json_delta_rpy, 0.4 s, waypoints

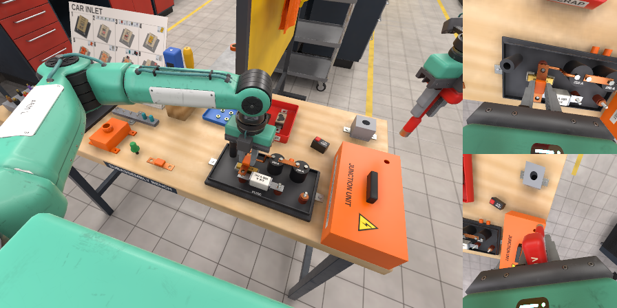R 642 -256 215, 0 0 -100, 37 -93 0, 21. L 497 104 69, 0 1 -100, -7 -100 -1, 21. Base. Camera 129 24 540, 60 21 -77, 32 -95 0

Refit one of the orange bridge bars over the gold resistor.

{"right": {"position": {"x": -0.2, "y": 0.2, "z": 0.6}, "grip": 0.00}, "left": {"position": {"x": -0.1, "y": -0.1, "z": -4.4}, "rotation": {"roll": 0.0, "pitch": -0.1, "yaw": 0.0}, "grip": 0.00}, "base": {"forward": 0.0, "left": 0.1, "turn_left": 0.0}}
